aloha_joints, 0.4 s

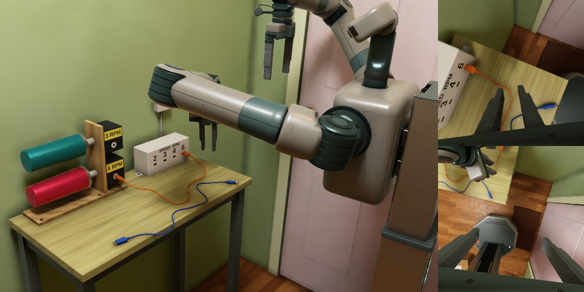R joints 132 37 -89 115 -49 98 -98, 417 -149 401, 0 0 -100, 0 -100 0, 128. L joints 103 17 -106 97 97 -63 15, 613 -36 111, 10 -21 -97, -90 -43 0, 29. Torso joints 676. Base. Camera -209 1155 712, 50 -77 -38, -83 -56 4
[1.797, 0.295, -1.848, 1.701, 1.700, -1.108, 0.254, 0.23, 2.295, 0.648, -1.553, 2.015, -0.849, 1.715, -1.713, 1.00, 0.676, 0.000, 0.000, 0.000]

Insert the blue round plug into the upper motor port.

[1.753, 0.346, -1.781, 1.782, 1.769, -1.171, -0.252, 0.23, 2.296, 0.648, -1.553, 2.015, -0.848, 1.715, -1.713, 1.00, 0.676, 0.000, 0.000, 0.000]
